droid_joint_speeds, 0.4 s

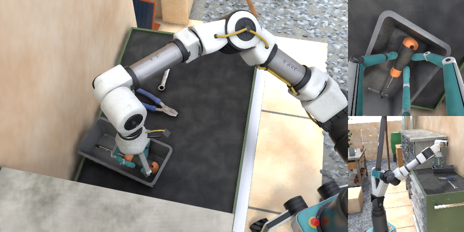R joints -26 143 40 66 -52 91 154, 675 -304 38, 0 -1 -100, 77 63 0, 31, tips 0 -27 199, 16 10 198, -16 10 198. Torso joints 158. Base. Camera 720 169 1068, -16 -48 -86, -92 39 -5

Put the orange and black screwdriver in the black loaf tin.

[-0.05, -0.02, 0.06, 0.02, -0.05, -0.01, 0.03, 0.91, 0.000, 0.000, 0.000, 0.000, 0.000, 0.000, 0.000, 0.000, 0.000, 0.000, 0.000, 0.000, 0.000]
